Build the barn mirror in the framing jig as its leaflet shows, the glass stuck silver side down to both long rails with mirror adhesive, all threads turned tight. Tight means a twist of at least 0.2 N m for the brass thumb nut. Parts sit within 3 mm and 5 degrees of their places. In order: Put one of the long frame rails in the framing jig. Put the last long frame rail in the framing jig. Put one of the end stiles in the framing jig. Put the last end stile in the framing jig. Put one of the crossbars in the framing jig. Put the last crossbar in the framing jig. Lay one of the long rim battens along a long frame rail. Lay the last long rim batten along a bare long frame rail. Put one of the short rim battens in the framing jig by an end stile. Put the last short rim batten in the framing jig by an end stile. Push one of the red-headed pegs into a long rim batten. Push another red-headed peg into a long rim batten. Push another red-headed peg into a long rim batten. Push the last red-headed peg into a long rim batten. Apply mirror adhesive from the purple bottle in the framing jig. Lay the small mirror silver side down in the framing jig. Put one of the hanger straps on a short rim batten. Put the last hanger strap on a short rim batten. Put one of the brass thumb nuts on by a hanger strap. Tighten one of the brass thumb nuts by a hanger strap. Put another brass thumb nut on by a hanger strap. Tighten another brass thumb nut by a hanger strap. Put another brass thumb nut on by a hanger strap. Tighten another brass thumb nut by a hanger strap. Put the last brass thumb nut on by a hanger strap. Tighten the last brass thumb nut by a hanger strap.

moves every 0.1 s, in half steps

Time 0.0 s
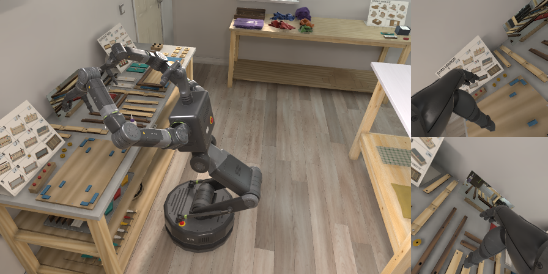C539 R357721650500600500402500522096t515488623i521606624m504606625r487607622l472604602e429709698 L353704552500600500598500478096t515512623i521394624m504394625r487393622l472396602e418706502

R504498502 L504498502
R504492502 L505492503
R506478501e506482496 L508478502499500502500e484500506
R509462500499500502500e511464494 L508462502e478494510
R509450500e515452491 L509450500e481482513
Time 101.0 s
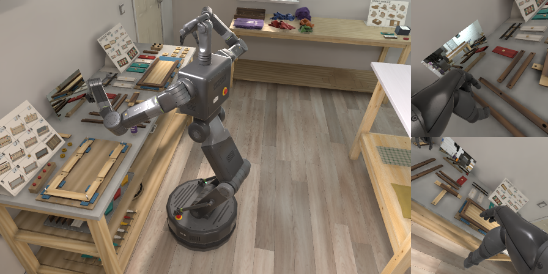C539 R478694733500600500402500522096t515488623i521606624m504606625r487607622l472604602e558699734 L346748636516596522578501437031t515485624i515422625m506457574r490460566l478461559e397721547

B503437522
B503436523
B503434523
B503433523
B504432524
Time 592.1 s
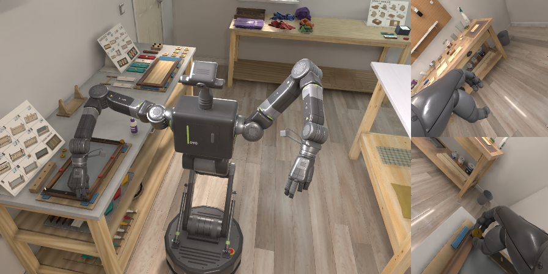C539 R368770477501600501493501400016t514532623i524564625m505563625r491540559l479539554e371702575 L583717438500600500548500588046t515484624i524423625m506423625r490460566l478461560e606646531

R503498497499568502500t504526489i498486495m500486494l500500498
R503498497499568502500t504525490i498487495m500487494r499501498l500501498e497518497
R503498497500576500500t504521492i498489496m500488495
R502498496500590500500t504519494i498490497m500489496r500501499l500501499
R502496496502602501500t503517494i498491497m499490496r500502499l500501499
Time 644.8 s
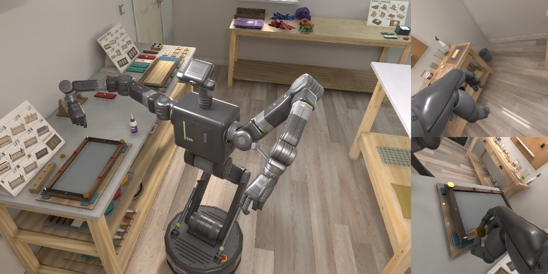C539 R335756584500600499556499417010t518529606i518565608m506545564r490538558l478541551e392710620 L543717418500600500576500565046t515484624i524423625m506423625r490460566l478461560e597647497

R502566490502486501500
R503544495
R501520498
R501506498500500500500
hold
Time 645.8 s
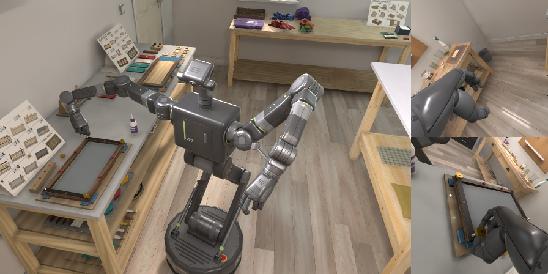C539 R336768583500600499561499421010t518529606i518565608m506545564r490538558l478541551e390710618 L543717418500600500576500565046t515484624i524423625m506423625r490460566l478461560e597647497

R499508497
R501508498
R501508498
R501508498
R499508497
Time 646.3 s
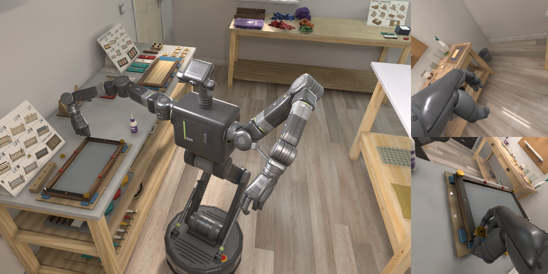C539 R336771583500600498561499421010t518529606i518565608m506545564r490538558l478541551e390711618 L543717418500600500576500565046t515484624i524423625m506423625r490460566l478461560e597647497

R501508498
R501508498
R501508498
R502508496
R502508496
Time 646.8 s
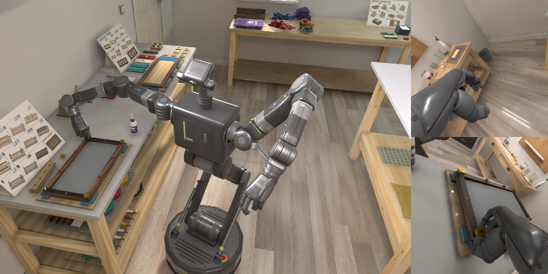C539 R336774583500600498561499421010t518529606i518565608m506545564r490538558l478541551e390711617 L543717418500600500576500565046t515484624i524423625m506423625r490460566l478461560e597647497

R501506498
hold
R502500496
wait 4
Re500512500
Re501516503 Le501500503
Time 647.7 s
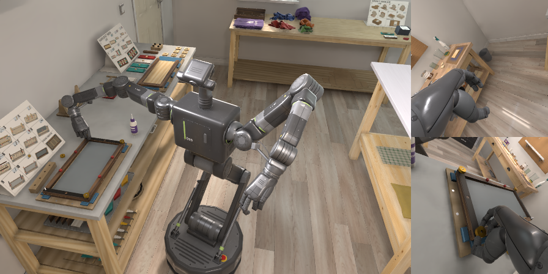C539 R336775584500600498561499421010t518529606i518565607m506545564r490538558l478541551e389711617 L543717418500600500576500565046t515484624i524423625m506423625r490460566l478461560e597647497

R499498497500502500500
R501498498500512500500
R501500498500530500500
R501500498500562500500e545510550
R502498496498592499500
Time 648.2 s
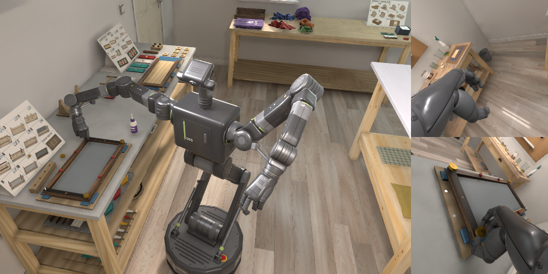C539 R335775584500600499542499409010t518529606i518565607m506545564r490538558l478541551e394713622 L543717418500600500576500565046t515484624i524423625m506423625r490460566l478461560e597646497

R502498496498608499500
R502498496499610497500
R500498496499606497500
R501498494500600500500
R501498494500582500500
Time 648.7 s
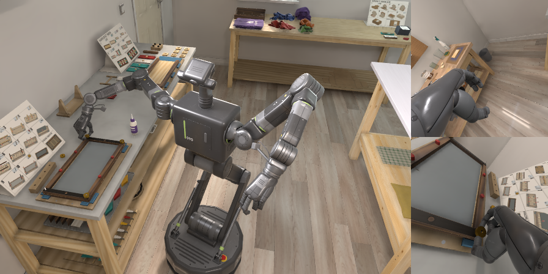C539 R336775584500600498450499414010t517529606i518564607m506545564r490538558l478541551e413708637 L543717418500600500576500565046t515484624i524423625m506423625r490460566l478461560e597646496

R501498494500564500500e516426499
R499500493500554500500t501503499
R499498493502552501500
R499498493502548501500
R500500491500540500500e480430462
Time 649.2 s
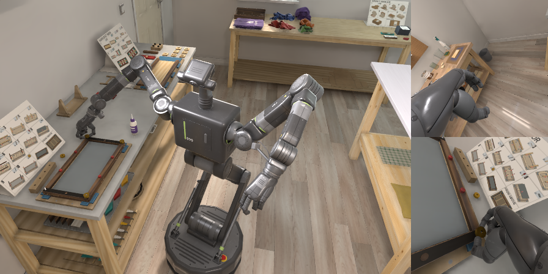C539 R336775584500600498413499451010t517529607i518564607m506545564r490538558l478541551e413686631 L543717418500600500576500566046t515484624i524423625m506423625r490460566l478461560e597647497

R500500491498536499500e489470482
R499500493500536500500
R498500495500536500500
R498500495500536500500
R498500495503556499500
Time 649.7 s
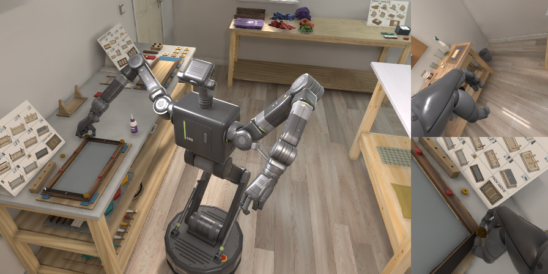C539 R336775584499600497402499478010t517529606i518564607m506545564r490538558l478541551e412685631 L543717418500600500576500565046t515484624i524423625m506423625r490460566l478461560e597647497

R498500495503582497500
R496498494501600498500
R496498494501608498500
R495498496503610497500
R495500496503608497500
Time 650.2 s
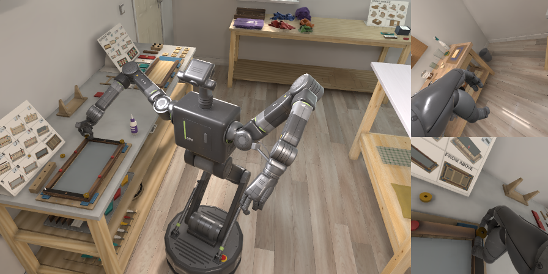C539 R336775584499600497423501563010t517529607i518564607m506545564r490538558l478541551e401696626 L543717418500600500576500565046t515484624i524423625m506423625r490460566l478461560e597647496

R498498495503582497500
R500498496503540497500
hold
hold
R501498498
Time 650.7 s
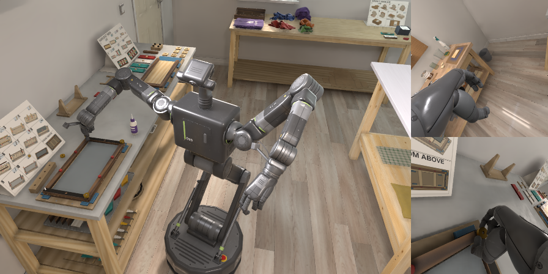C539 R336775583499600498451501587009t518530606i518564607m506545564r490538558l478541551e394700621 L543717418500600500576500566046t515484624i524423625m506423625r490460566l478461560e597647497

hold
R499498497500500500500t499501499i500498499
Rt500501500i500499500
R501498498t500499500i500501500
Rt500498500i500502500
Rt500497500i500502500
Rt500497500i500503500
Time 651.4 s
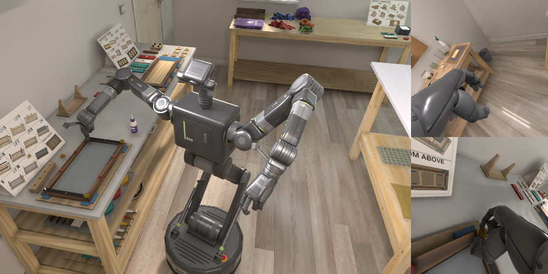C539 R336775583500600498451501587013t518528606i518566607m506545564r490538558l478541551e394700621 L543717418500600500576500566046t515484624i524423625m506423625r490460566l478461560e597647497

Rt499494501i499506500m500499502r500500502l500500502
Rt499494501i499506500m500499506r500501504l500499503
Rt499496500m500500506r500500503
Ri499502500m500500506r500501505l501499505
Rm500500505
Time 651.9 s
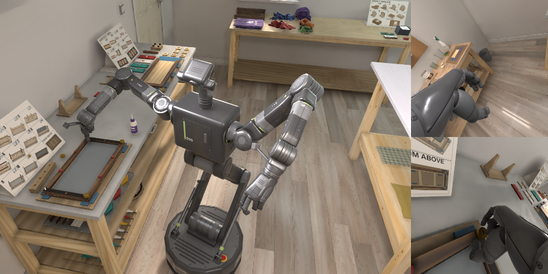C539 R336775583500600498451501587022t517521607i517573608m506544570r490538563l478539555e394700621 L543717418500600500576500565046t515484624i524423625m506423625r490460566l478461560e597647497

Rr500502503l501500504
Rm500500502r500501501l500500502
R501494498
R501490498
R501486498
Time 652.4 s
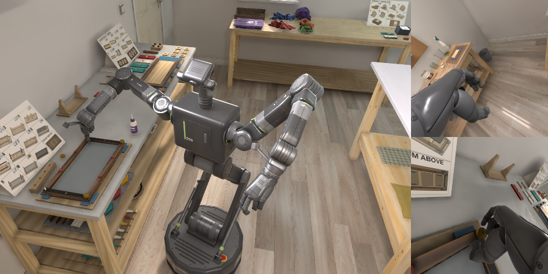C539 R336774584500600498451501587022t517521606i516573607m506544574r490540566l478539559e394700621 L543717418500600500576500565046t515484624i524423625m506423625r490460566l478461560e597647497

R501482498
R503480499
R503480499
R501484498
R501488498
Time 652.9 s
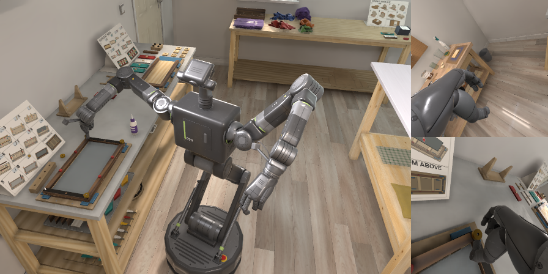C539 R336769584500600498451501587022t517521606i516573607m506544574r490540566l478539559e395699622 L543717418500600500576500565046t515484624i524423625m506423625r490460566l478461560e597647497

hold
hold
hold
Rt500499502i500502503m500500502
Rt500494509i500509511m499501513
Rt501483516i503521517m498512534
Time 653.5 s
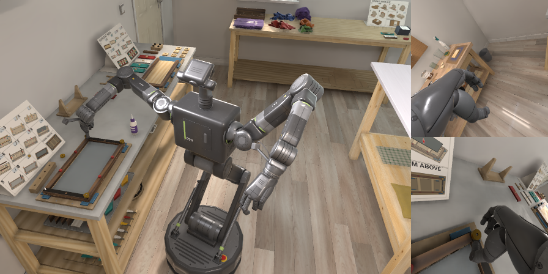C539 R336769584500600498451501587030t517517613i516581617m506543584r490540566l478539559e395699622 L543717418500600500576500565046t515484624i524423625m506423625r490460566l478461560e597647497

Rt499473514i503526512m499542546
Rt500475507i506519504m501554534
Rt499486500i505508499m502547513
Rt498494498i504503499m502525501
Rt498498499
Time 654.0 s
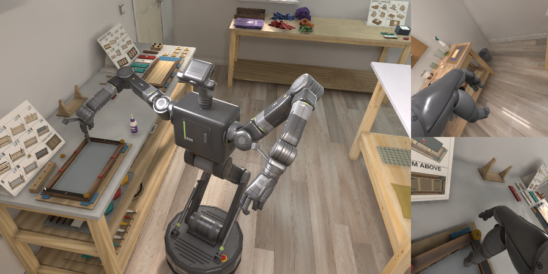C539 R336769584500600498451501587096t516489623i523602625m507605625r490540566l478539559e395699622 L543717418500600500576500565046t515484624i524423625m506423625r490460566l478461560e597647497

Rt499503501i501501500m500500499
R501498498500490500500t500509501i500496500m500492500
R501498498500474500500t500515501i500490500m500488500
R501498498502446501500t500513500i500489499m500487500e537482530
R500498500501416503500t500511500i500490500m500488500
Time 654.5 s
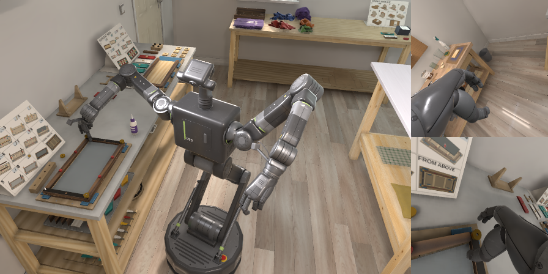C539 R336769584500600499429501570072t515504624i524591625m507591625r490540566l478539559e399697625 L543717418500600500576500565046t515484624i524423625m506423625r490460566l478461560e597647497

R501496498499398502500t500512500i500488500m500488500
R501496498499394502500t500514500i500487500m500488500
R501496498501400503500t500512500i500489500m500488500
R501498498499414502500t500510500i500489500m500489500e546476519
R500500496499422502500t500501500i500498500m500499500e527466504
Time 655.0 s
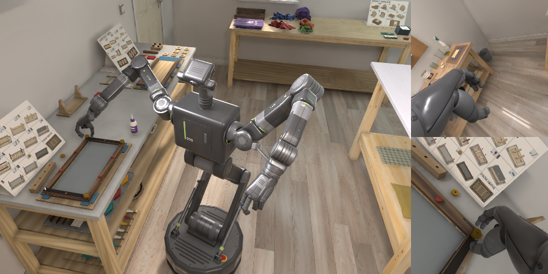C539 R336769584501600499400500491036t515521624i524573626m507573625r490540566l478539559e414689633 L543717418500600500576500566046t515484624i524423625m506423625r490460566l478461560e597647497

R499498497499434502500t500506499i500496499m500497499r500501498l500500498
R498496499499446502500t500502500i500497500m500497500r500500501l501500500
R498496499499454502500t500502500i500498500m500498500r500500501
R498496499499456502500t500505499i500496500m500497500r500500498l500500499
R498498499499454502500t500501500i500499500m499500500r500501500l500500501
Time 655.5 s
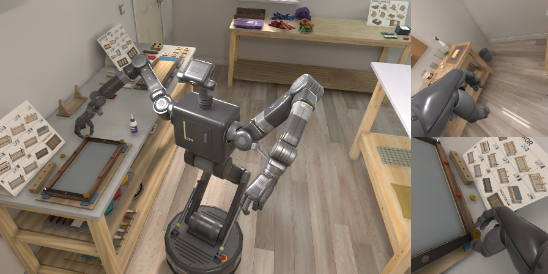C539 R336769584500600498415499447028t515526624i524569625m506570625r490540565l479539558e416686634 L543717418500600500576500565046t515484624i524423625m506423625r490460566l478461560e597647497

R501500498499442502500t500499500m500499500r500500501l500500501
R502500496502432501500
R500498496502422501500i500501500
R500498496501410503500
R500498496499398502500
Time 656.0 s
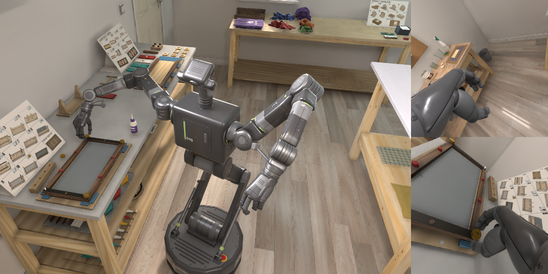C539 R336769584499600498469498405031t515524624i524570625m507570625r490540566l479539560e413707636 L543717418500600500576500565046t515484624i524423625m506423625r490460566l478461560e597647497

R499498497501392503500
R501498498501392503500
R501498498502392501500
R501498498504398502500
R501500498502434501500
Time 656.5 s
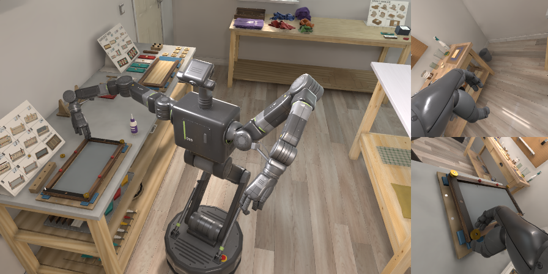C539 R336769584499600497558498419031t515524624i524570625m507570625r490540566l479539560e393712621 L543717418500600500576500566046t515484624i524423625m506423625r490460566l478461560e597647497

hold
R502500501503496499500
hold
Rt500502500i500498500m500498500
R499500497506504501500t500504500i500496500m500496500
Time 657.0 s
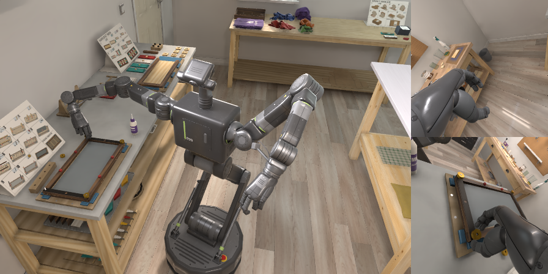C539 R336769584500600498562498421029t515525624i524569625m507569625r490540566l479539560e391712619 L543717418500600500576500565046t515484624i524423625m506423625r490460566l478461560e597647497

R501502498509508500500i500496500m500496500
R503502499507512499500t500503500i500495500m500496500
R503500499503524499500t500503500i500496500m500496500
R500498500500558500500t500503500m500499500
R500498500500590500500t500504499i500497499m500498499
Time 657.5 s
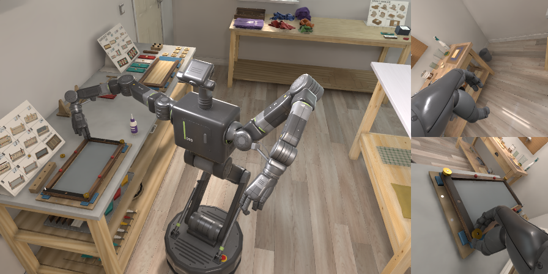C539 R336770584501600502534501406021t515529624i524564626m507565625r490540566l479539560e395712623 L543717418500600500576500565046t515484624i524423625m506423625r490460566l478461560e597647497

R500498500500606500500t502517495i499491497m499492497r500500497l500500498
R501498498499608502500t504528489i498485495m499485494
R499498497499608502500t504528488i497484494m499483492r500500497l501500497
R499496497499606502500m499483493r500500497
R498496499501590503500t502526490i497485495r500500497l501501497e546442519
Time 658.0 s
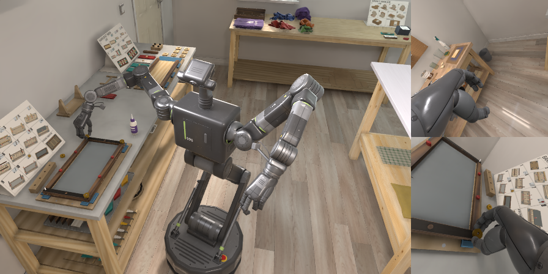C539 R336770584502600501450502414016t516532623i524562625m506564625r490540562l479539557e413704636 L543717418500600500576500566046t515484624i524423625m506423625r490460566l478461560e597647497

R498496499501572503500t501524491i498486495m500485494r500500497
R497496501499564502500t501521492i498487496m500487495r500500497l500500498
R497496501500560500500t500516494i498491497m500491496r500501497l500500498
R497498501500556500500t500512496i498493498m499492497l500500498
R498498499502554501500t499510497i498494498m500493497r500501498l500501498e491448476
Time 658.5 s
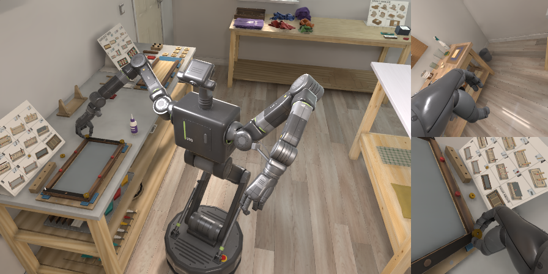C539 R336770584502600499408501460017t516531624i524562625m506564625r490541558l479540553e415685632 L543717418500600500576500566046t515484624i524423625m506423625r490460566l478461560e597647497

R500498500502552501500
R499498502500554500500t500513496i499493498m500492497r499501499l500501499
R499498502500568500500t501514496i499493498m499491497l500501499
R499498502502584501500t501517495i498491498m499490496r500501499
R499498502502594501500r500502499
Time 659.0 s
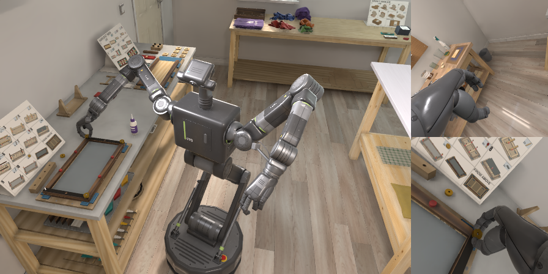C539 R336770584501600499402501521017t516531624i524562625m506563625r490542556l478542551e411686631 L543717418500600500576500566046t515484624i524423625m506423625r490460566l478461560e597647497

R497498501500604500500t500516495i498492497
R499498502501610498500t500515495m500492496e433546465
R499498502503610499500t500514496i499494498m500493497
R502496501503582499500i499495498m500494497
R502496501503540499500t500516495
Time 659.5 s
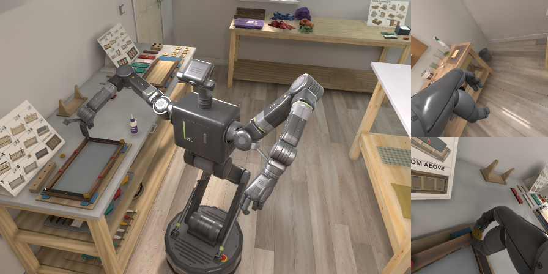C539 R336770584499600498451501587017t515529624i523561625m507563625r490543556l478542551e396696622 L543717418500600500576500565046t515484624i524423625m506423625r490460566l478461560e597647497

Rm499493497
Rt501517495
R501498498500500500500t501519494i499494498m499492497
R501498498
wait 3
R501498498500500500500
hold
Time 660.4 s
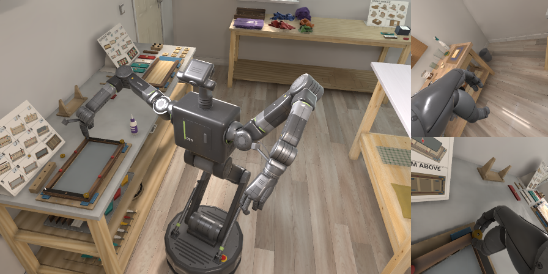C539 R336770584499600499453501588017t514530624i524561625m506563625r490543556l478542551e395697621 L543717418500600500576500565046t515484624i524423625m506423625r490460566l478461560e597647497

hold
hold
R502498501501496498500t501512497i499496499m500494498
R503496503501492498500t500503500i500499500m500499500
R503496503501488498500t500499500i500501500m500501500
R502498501501480498500i500502500m500502500
